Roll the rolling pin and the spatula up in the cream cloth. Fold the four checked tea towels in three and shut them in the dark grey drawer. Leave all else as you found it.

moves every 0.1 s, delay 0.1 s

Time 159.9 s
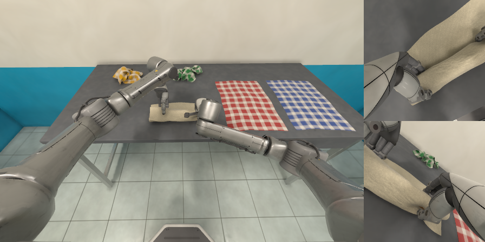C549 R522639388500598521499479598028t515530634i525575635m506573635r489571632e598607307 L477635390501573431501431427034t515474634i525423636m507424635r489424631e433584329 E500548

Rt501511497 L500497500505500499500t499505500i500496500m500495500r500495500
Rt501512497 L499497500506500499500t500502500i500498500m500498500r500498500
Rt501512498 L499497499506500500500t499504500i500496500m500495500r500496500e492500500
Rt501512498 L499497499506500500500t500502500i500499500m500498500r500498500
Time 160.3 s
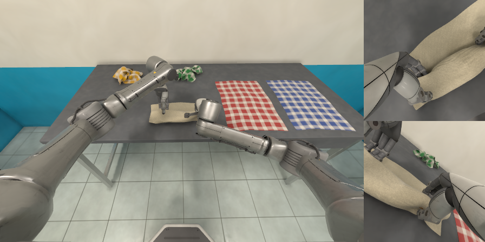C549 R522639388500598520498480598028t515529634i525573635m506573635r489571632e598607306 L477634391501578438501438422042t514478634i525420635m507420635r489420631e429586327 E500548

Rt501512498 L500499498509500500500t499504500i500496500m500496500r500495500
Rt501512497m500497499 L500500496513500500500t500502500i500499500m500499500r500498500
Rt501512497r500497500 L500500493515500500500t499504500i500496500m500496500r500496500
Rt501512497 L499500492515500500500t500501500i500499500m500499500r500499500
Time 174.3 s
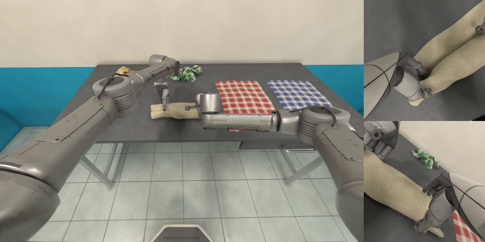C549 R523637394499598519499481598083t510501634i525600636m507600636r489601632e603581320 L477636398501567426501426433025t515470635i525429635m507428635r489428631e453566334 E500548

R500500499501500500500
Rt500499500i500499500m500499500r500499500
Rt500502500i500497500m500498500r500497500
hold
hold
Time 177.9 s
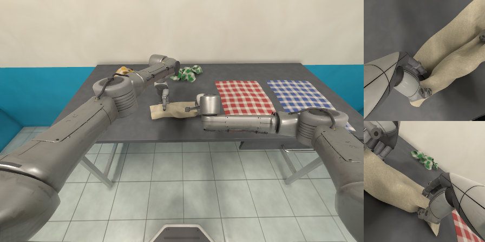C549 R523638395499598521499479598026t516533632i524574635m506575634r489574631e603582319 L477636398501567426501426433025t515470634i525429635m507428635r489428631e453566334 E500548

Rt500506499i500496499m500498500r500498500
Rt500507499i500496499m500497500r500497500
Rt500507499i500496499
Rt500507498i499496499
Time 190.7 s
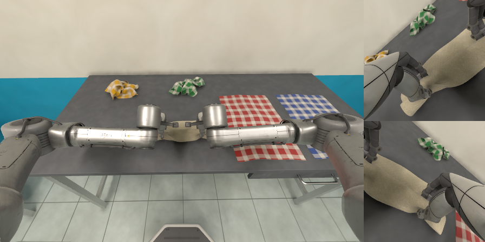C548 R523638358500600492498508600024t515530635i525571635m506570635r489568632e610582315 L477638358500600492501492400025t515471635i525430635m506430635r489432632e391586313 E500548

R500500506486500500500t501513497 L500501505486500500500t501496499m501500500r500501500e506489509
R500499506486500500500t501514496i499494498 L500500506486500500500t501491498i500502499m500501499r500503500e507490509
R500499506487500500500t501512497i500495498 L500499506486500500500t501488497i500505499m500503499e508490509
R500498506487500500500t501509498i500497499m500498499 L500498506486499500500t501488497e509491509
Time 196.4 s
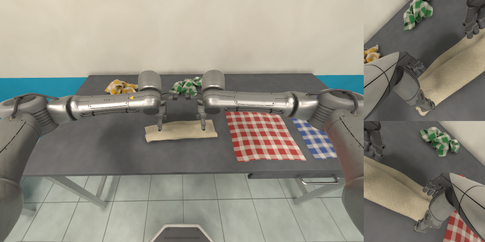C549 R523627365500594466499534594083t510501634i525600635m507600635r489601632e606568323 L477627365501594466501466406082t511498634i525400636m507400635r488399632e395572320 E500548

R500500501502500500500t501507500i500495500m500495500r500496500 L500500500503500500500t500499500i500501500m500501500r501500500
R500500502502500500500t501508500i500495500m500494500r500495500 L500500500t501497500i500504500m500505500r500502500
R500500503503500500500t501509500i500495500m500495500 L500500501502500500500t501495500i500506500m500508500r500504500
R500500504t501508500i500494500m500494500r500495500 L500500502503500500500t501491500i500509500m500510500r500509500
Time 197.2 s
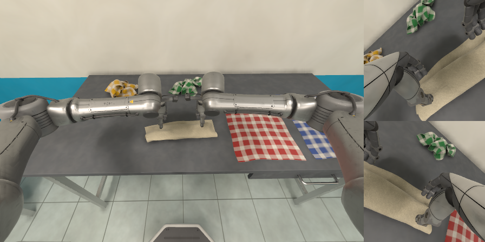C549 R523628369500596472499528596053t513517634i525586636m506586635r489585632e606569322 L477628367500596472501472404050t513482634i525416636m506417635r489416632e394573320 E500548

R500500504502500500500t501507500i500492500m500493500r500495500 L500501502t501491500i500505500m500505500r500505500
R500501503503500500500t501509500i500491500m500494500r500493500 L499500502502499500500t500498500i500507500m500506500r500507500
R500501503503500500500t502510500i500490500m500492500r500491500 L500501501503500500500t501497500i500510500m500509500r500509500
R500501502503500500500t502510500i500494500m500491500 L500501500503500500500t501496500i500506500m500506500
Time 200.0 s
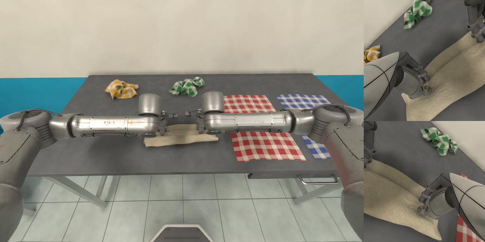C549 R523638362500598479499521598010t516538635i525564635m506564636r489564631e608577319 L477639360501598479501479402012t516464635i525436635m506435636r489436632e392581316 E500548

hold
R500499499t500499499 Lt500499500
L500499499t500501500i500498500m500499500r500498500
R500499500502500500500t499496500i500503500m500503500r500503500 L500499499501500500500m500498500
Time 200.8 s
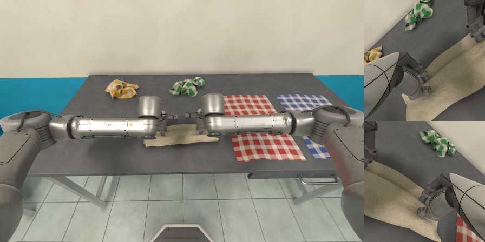C549 R523638363501599483498517599017t516534635i525567635m506567636r489567631e608578318 L477639360500599483501483401016t516465634i525434635m506433636r489433632e392582315 E500548

R500499501504500500500t500501500i500499500m500499500r500500501 L500499501503500500500t500501500i500499500m500499500r500499500
R500500501504500500500t500497500i500503500m500503500r500503500 L500499500504500500500t499504500i500496500m500497500r500496500
R500500501504500500500t500500499i500499500m500500499r500499500 L500499500504500500500t500501500i500499500m500499500r500499500
R500500502501500500500t499497500i500504500m500503500r500503500 L500501500500500501500t499504500i500496500m500496500r500496500
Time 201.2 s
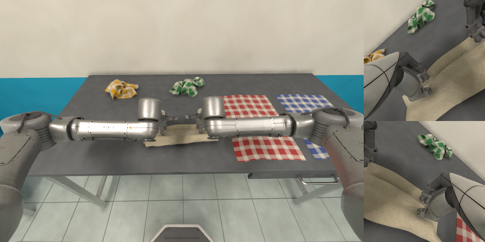C549 R523638364500599489499511599020t516532635i525569635m506569636r489570631e609579317 L477638361500599489501489401022t515468634i525430635m506431636r489430632e392582315 E500548

R500501502496500500500t500499500i500501500m500501500r500501500 L500502501495500501500t500501500i500499500m500499500r500500499
R500502502493500500500t499496500i500504500m500504500r500504500 L500502502492500500500t499504500i500497500m500497500r500497500
R500502501492500500500t500499500i501500500m500501500r500501500 L500502501491500499500t500501500i500499500m500499500r500499500
R500502500492500500500t499496500i500503500m500503500r500503500 L500502501491500500500t500503500i500498500m500498500r500497500
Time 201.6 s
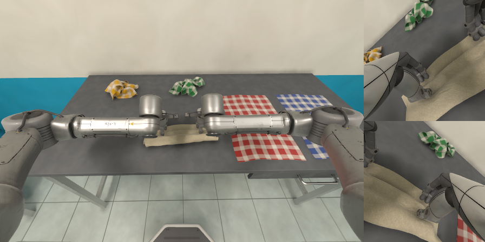C549 R523639365500598483498517598026t515530634i525572635m506572635r489572631e608579318 L477639362500598481501481402027t515471634i525428635m506428636r489427631e393582315 E500548

R500502500493500500500t500498500i500501500m500501500r500501500 L500502500492500500500t500501500r500499500
R500501499495500500500t499494500i500504500m500503500r500504500 L500501499495500500500t499503500i500497500m500497500r500497500
R500500497499500500500t499497500i500501500m500501500r500501500 L500500497t500501500i500498500m500499500r500499500
R500500496502500500500t499494500i500504500m500503500r500503500 L500500496501500500500t499504500i500495500m500496500r500497500
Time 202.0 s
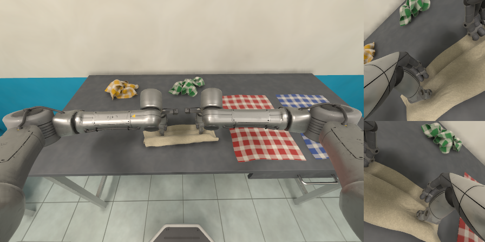C549 R523640365500597474498526596032t515526634i525574635m506574635r489575631e606577320 L477640362500596471501471404031t515473634i525427635m506426635r489425631e394580317 E500548

R500500496t499496500i500502500m500501500r500501500 L500501496502500500500t500501500i500497501m500498500r500499500
R500500496502500500500t499493500i500506500m500504500r500504500 L500501496502500500500t499504500i500494501m500495500r500497500
R501500496t499496500i500504500m500501500r500501500 L500501496502500500500t500502500i501495501m500497500r500499500
R501500496502500500500t499493500i500506500m500504500r500504500 L500501495502500500500t499506500i501492500m500496500r500496500
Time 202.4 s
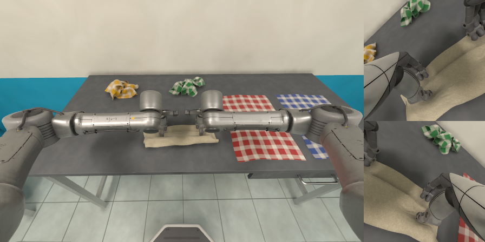C549 R522640364500597477498523597039t514522634i525577635m507577635r489578631e607578319 L477640361500597474501474403036t514475634i524424635m506422635r489422631e394581317 E500548

R500501496t499495500m500502500r500502500 L500501495502500500500t499504500i501494500m500501500r500499500
R500501496502500500500t499492500i500507500m500505500r500505500 L500501496502500500500t499507500i500491500m500498500r500497500
R500501496502500500500t499495500i500505500m500502500r500502500 L500502496502500500500t499504500i500493500m500499500r500499500
R501501496502500500500t499492500i500507500m500505500r500504500 L500502496502500501500t499507500i500490500m500495500r500496500
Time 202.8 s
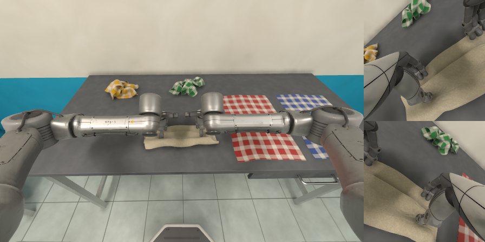C549 R523640363500598479498521598049t513517634i525583635m507581635r489582631e608579318 L477640360501597477501477403046t513481634i525418635m506420635r489419632e393582316 E500548

R501501496502500500500t499494500m500502500r500502500 L499501496502500501500t499504500i501493501m500498500r500498500
R500501496502500500500t499492500i500508500m500505500r500505500 L499501496t499506500i501490501m500495500r500495500
R500501496502500500500t499497500i500506500m500503500r500503500 L500502496501500500500t500502500m500498500r500497500
R500501497502500500500i500508500m500505500r500505500 L500502497502500500500t500502500i500489500m500495500r500495500
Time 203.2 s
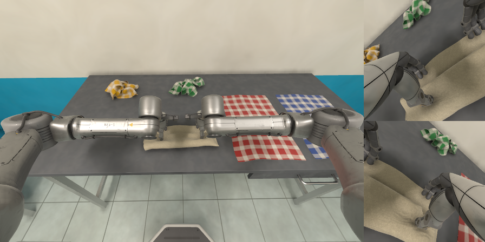C549 R523640362500598482498518598061t512510634i525589635m507586635r489586631e608580318 L477640359500598480501480402057t512487634i525413635m506415635r489415632e392583315 E500548

R500501497t500502500i500506500m500503500r500503500e500499500 L499502497502499500500t500499500i500491500m500498500r500498500e499500500
R500501496501501500500t500497500i500509500m500505500r500505500 L499502496502499500500t499503500i500489499m500495500r500495500
R500501496502500500500t500498501i500505500m500502500r500501500 L500502496502500501500t500503500i500493500m500499500r500499500
R500501496502500500500t499494501i500507500m500504500r500503500 L500502495t499507500i500491499m500496500r500496500
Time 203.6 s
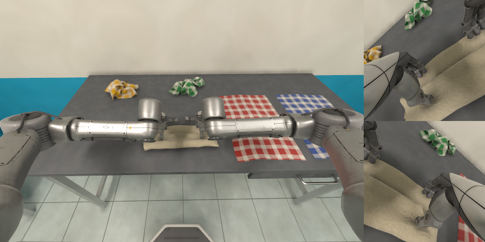C549 R523640361500599484499516599064t512513634i525594635m507590635r489591631e609579317 L477640358501599483501483401061t513485634i525406635m507411635r488410632e392582315 E500548

R500501496502500500500t498490500i500509499m500506500r500506500 L500502495502500500500t498510500i500492499m500496500r500496500
Rt498489499 Lt498511500
R500501498t498490499m500504500 Lt499509500i500496500
Ri500497501m500504500 Lt499506500i499500501
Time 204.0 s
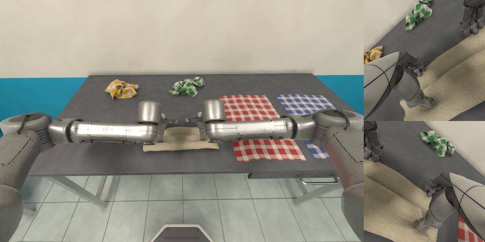C549 R523640360500599486499514599078t511505634i525603634m507594635r488597631e609580317 L477640357500599485501485401072t512492634i525399634m507408635r488406632e391583314 E500548

Ri500494501 Li499502501m500498500
Ri500497501m500501500 Lt500499500m500501500r500502500
Rt500504500i500497500m500498500r500496500 Lt501489500i500507501m500504500r500504500
Rt500511500i500494500m500496500r500495500 Lt501480499i500511500m500506499
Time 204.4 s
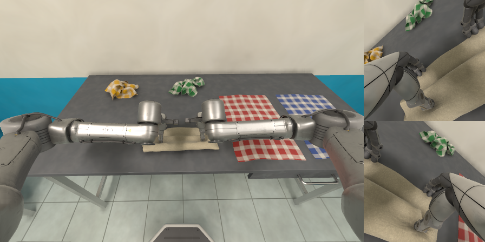C549 R523640360500599486499514599078t511503634i525599635m507595635r488597631e609580317 L478640357500599485501485401072t511493634i524402635m507407635r488407632e391583314 E500548

Rt501517500i500491501m500495500 Lt501479498i500513500m500506499r500503500
Rt500512500m500495500r500495500 L500502498t500487498i500510499m500506499r500505500
Rt500507499i500493500m500494500r500493500 Lt500494499i500508499m500508500r500508500
Rt499502499m500495500r500493500 Lt499499500m500507500r500510500
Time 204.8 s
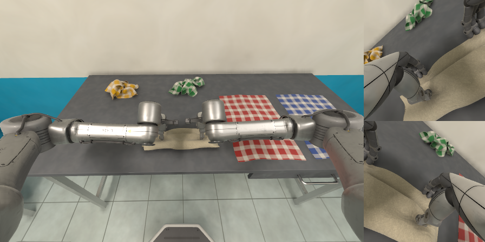C549 R523640360500599486499514599056t513518634i525592636m507589635r489590631e609580317 L477640357500599485501485401041t515472633i524415635m507415634r488413632e391583314 E500548

Rt499500500m500495500r500494500 Lt499501500r500508500
Rt499500500i500497500m500496500r500494500 Lt499502501m500503501r500506500
Rm500497500r500495500 Lt499503501i500500501r500504500
R500499499m500498500r500496500 L500499499t499503501
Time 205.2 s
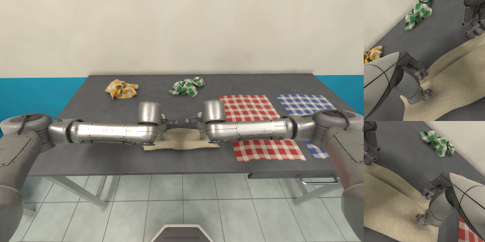C549 R523640360500599486499514599050t513519634i525587636m507583635r489582631e609580317 L477640357500599485501485401036t515472633i524419635m506422635r489423632e391583314 E500548

R500493499m500498500 L499494499m500501500r500502500
R501486500r500498500 L499487500i500501500m500502500r500502500
R501480500 L499480500t499504501m500498500r500495500
R502477500t500498500i500499499m500504500r500506500 L499477500t499507500i500498500m500494500r500491500
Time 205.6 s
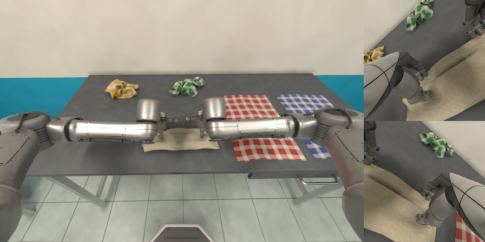C549 R523636360500599486499514599048t513519634i524586636m506581635r489578631e610579317 L477637357500599485501485401037t514475634i524420635m506424635r489426632e391582314 E500548

R502480500t499495500i500502499m500507500r500510500 L498480500t499509500i501494500m500490500r500488500
R502485500500499500500t500498500i501500500m500503500r500506500 L498485500500501500500t500501500i501500500m500499500r500499500
R503491500501494500500t499496500i500503500m500504500r500505500 L497492499500506500500t500501500i500499500m500499500r500499500
R505496499501488501500t500499500i500501500m500501500r500501500e512489495 L496496499501512499500t500501500i500499500m500499500r500499500
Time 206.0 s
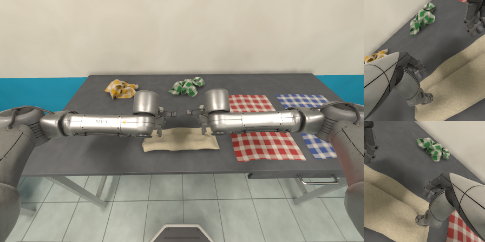C549 R524629360500599486497514599054t513516634i525586635m507586635r489586631e611574318 L476629357500599485500485401048t513481634i525417635m506417635r489417632e390578315 E500548

R507499498501484501500t499496500i500504500m500505500r500504500e515490492 L494499499502516499500t499505500i500495500m500494500r500494500
R508499497501483501500t500499500i500501500m500501500r500501500 L492499498502517499500t500501500i500499500m500499500r500499500
R509500497501484502500t499496500i500504500m500504500r500504500 L490499498501516499500t500503500i500497500m500498500r500497500
R511500498501484502500t500499500i500501500m500501500r500501500 L489500498501516498500t500501500i500499500r500499500
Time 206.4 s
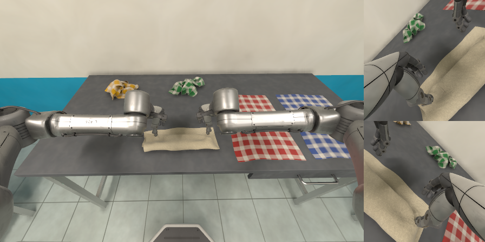C549 R527629360502599488474512596060t512513634i525589635m507589635r489589631e617571314 L473629357498599488476487404054t513484634i525414635m507414635r489414632e384575312 E500548

R513499498502484501500t499496500i500504500m500504500r500504500 L488500498501516498500t499505500i500495500m500495500r500495500e481489487
R514499497502484501500t500499500i500501500m500501500r500501500 L486499498501516498500t500501500i500499500m500499500r500499500e483486488
R514499496501484501500t499496500i500504500m500504500r500504500 L485498498502516499500t499503500i500497500m500497500r500497500e482486487
R515500496501484502500t500499500i500501500m500501500r500501500 L485499497502516499500t500501500i500499500m500499500r500499500
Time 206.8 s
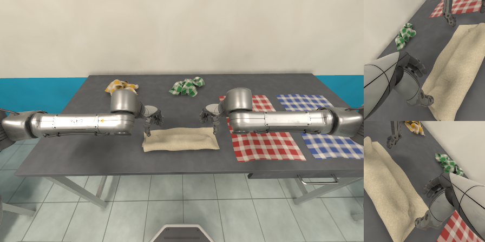C549 R532629359503600491451509587066t512510634i525592635m507592635r489593631e625567309 L468629357497599490454490412060t512487634i525411636m507411635r488410632e376570306 E500548

R515499497501484502500t499496500i500504500m500504500r500504500 L485500497501516498500t499504500i500496500m500496500r500496500
R516499497501484501500t500499500i500501500m500501500r500501500 L484500498501516498500t500501500i500499500m500499500r500499500
R516499497501484501500t499496500i500504500m500504500r500504500 L483499498501516499500t499504500i500496500m500496500r500496500
R517500497501484501500t500499500i500501500m500501500r500501500 L483499497501516499500t500502500i500499500m500499500r500499500
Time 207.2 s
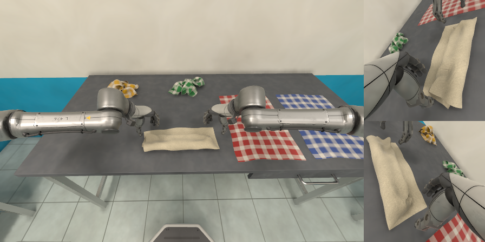C549 R539629358503600494431507572072t511507634i525595635m507595635r488596632e632561303 L461629356497600493433493426066t512490634i525408636m507408635r488407632e369564300 E500548

R517500497501484501500t499496500i500504500m500504500r500504500 L484499497501516499500t499505500i500496500m500496500r500496500
R516499496501484501500t500499500i500501500m500501500r500501500 L485500497501516499500t500502500i500499500m500498500r500499500
R515499496501484501500t499496500i500504500m500504500r500504500 L485499498501516499500t499504500i500495500m500495500r500496500
R514499497501484501500t500499500i500501500m500501500r500501500e502479499 L485499498501516499500t500502500i500498500m500498500r500498500
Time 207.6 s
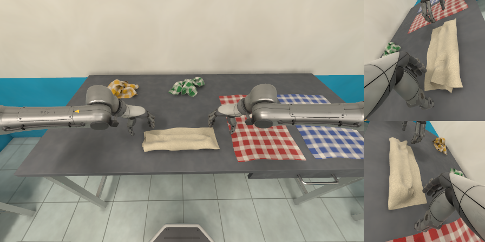C549 R546629357503600496416504554079t511504634i525599635m507599635r488599632e636554299 L454629355497600495417495444073t511494634i525405636m507404635r488404632e364557296 E500548

R513500497501484501500t499496500i500504500m500504500r500504500e500481501 L487499497501517499500t499504500i500495500m500496500r500495500e499491499
R512499498501484501500t500499500i500501500m500501500r500501500e500491502 L488499498501517499500t500502500i500498500m500498500r500497500e500485501
R511499498501483501500t499496500i500504500m500504500r500504500e499493502 L489500498501516499500t499505500i500495500m500495500r500495499e502488504
R510499497501483501500t500499500i500501500m500501500r500501500 L490499499501516499500t500503500i500498500m500497500r500498499e502491504
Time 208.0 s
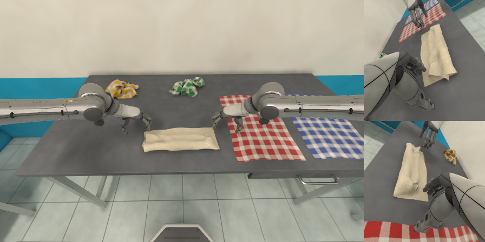C549 R552630357501600499405502532085t510501634i525602635m507602635r488602632e638547298 L449630355498600498406497466081t511498634i525400636m507400635r488399632e363551295 E500548

R508499497501484501500t499496500i500504500m500504500r500504500 L492499498501516499500t499505500i500495500m500495500r500495500
R506499498501485501500t499493500i500506500m500507500r500507500 L494498498501516499500t499506500i500493500m500493500r500493500
R503499498500490500500t499492499m500509500r500509500 L497499498501510499500t499509499i499494500m500491500r500490500
R501499499500496500500t499495499i500505500 L499499499500504500500i500494499m500493500
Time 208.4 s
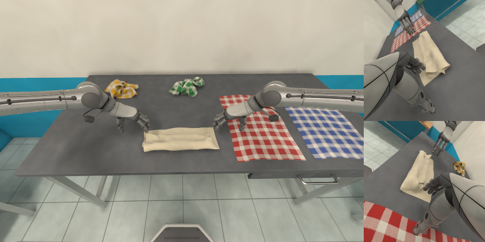C549 R555629356500600500400499509099t509493634i525609635m507608635r488609632e637546298 L446629354500600500401500489097t509505634i525392636m507393636r488392631e363548295 E500548

R500499499
hold
R500499499500500499500 Li500499500
R500499499
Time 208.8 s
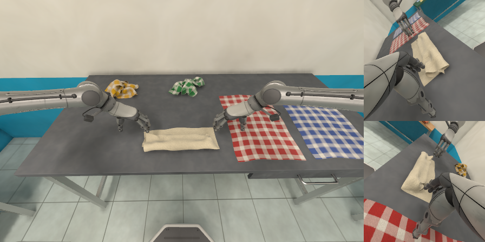C549 R555629356500600500400499508104t509490633i525612635m507613635r488613632e637546298 L445629354500600500400500490104t509510633i525388635m507388636r488387631e363548296 E500548

Lt500498501i500498499
Lt504474505i500493497m500492499r500497499
Lt510436500i502474486m499480496r499487496
Lt517407480i503464477m498464488r496478491
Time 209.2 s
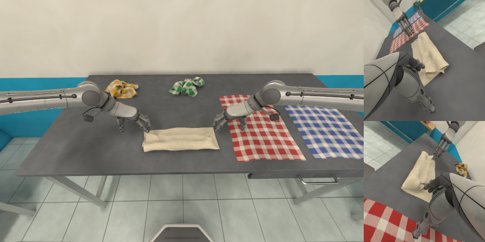C549 R555629356500600500400500508104t509490633i525612635m507613635r488613632e637546298 L445629354499600500400499490095t511494637i525385634m507382635r488385631e363548296 E500548

Lt517418467i503467475m498459478r494470483
Li502482484r494472480
Lm500487488
Lt502493493i501495495m500495495r499492492
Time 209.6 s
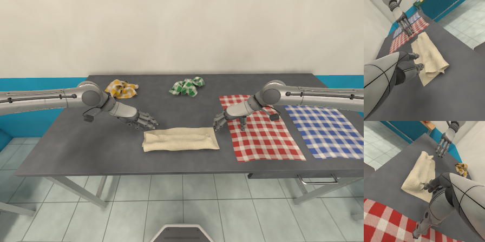C549 R555629356500600500400500508104t509490633i525612635m507613635r488613632e637546298 L445629354499600500400499490042t529402608i528351612m505338614r482349610e363548296 E500548

Lt501495494i501494493r500497497
Rt500502501i500502499 Lt501496496
Rt504526505i501513495m500508499r500503499 Li500497496
Rt510564500i502529484m499523496r499513496 Li500500499
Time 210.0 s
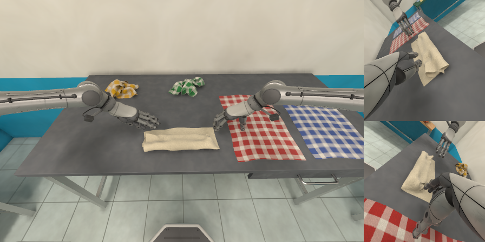C549 R555629356500600500400500508104t509492634i525613634m507613635r488613632e637546298 L445629354499600500400499490039t530396602i529347608m505334610r481344605e363548296 E500548

Rt517593480i503534477m498538487r496527488
Rt517582467i502527477m498535483r494534480 Li500500499
Rm499526481r495524483 Li500496494
Ri501506493r497512490
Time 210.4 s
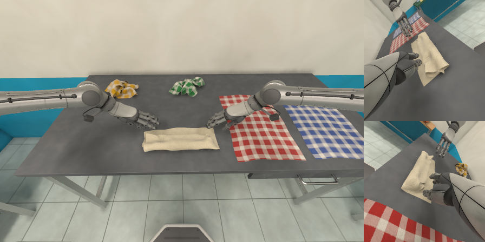C549 R555629356500600500400500508047t527590615i528651609m505655620r483647615e637546298 L445629354499600500400499490037t530395601i528350611m505334610r481344606e363548296 E500548

Rt502507494m500507493r498507492
Rt501505494r499504495
R499501499 L501502499
R497506500t501503497 L504506500
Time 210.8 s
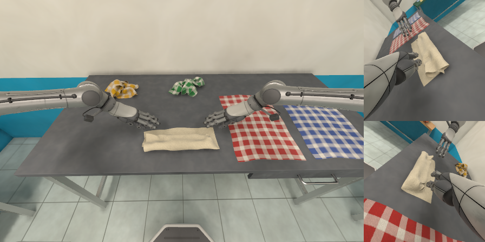C549 R555629356500600500400500508041t530602603i529655605m505665610r481656606e637546298 L445629354499600500400499490038t530395601i528348609m505334610r481344606e363548296 E500548

R495511501t501505494 L508510501
R493515502t500501500 L511514501
R493517503 L512516502
R493517502e491511510 L512517502501500499500
